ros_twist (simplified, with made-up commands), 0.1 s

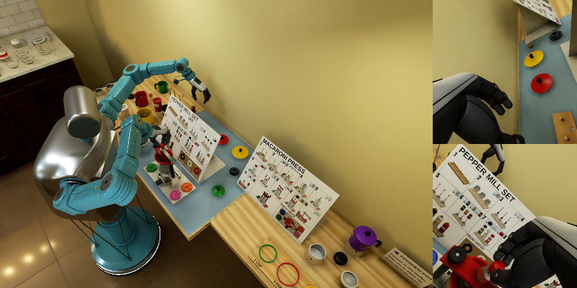R 381 58 278, 0 0 -100, 77 64 0, 13, tips 14 32 124, 24 58 126, 7 61 125. L 541 469 200, -1 0 -100, -94 34 1, 43, tips 15 -18 124, 24 -76 126, 6 -76 125. Base. Camera 634 -768 1199, 0 67 -75, 100 0 0

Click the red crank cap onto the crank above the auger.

right_twist: {linear: {x: 0.000, y: 0.001, z: -0.026}, angular: {x: 0.00, y: 0.00, z: 0.00}}
right_gripper: {position: 0.000}
right_thumb: {thumb_x: 0.000, thumb_y: 0.000, thumb_z: 0.000}
right_index: {index_x: 0.000, index_y: 0.000, index_z: 0.000}
right_middle: {middle_x: 0.000, middle_y: 0.000, middle_z: 0.000}
left_twist: {linear: {x: 0.000, y: 0.000, z: 0.000}, angular: {x: 0.00, y: 0.00, z: 0.00}}
left_gripper: {position: 0.044}
left_thumb: {thumb_x: 0.000, thumb_y: 0.000, thumb_z: 0.000}
left_index: {index_x: 0.000, index_y: 0.000, index_z: 0.000}
left_middle: {middle_x: 0.000, middle_y: 0.000, middle_z: 0.000}
cmd_vel: {linear: {x: 0.000, y: 0.000}, angular: {z: 0.00}}
